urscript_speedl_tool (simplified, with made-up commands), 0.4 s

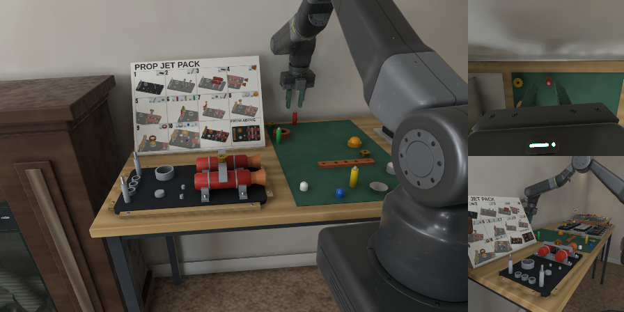R 205 344 1076, -3 98 21, 99 0 14, 34. Camera 1229, -2 45 89, 100 4 0

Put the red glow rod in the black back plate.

speedl(in_tool([-0.009, 0.016, 0.100, -0.01, 0.00, 0.03]), a=5)
rq_move(177)
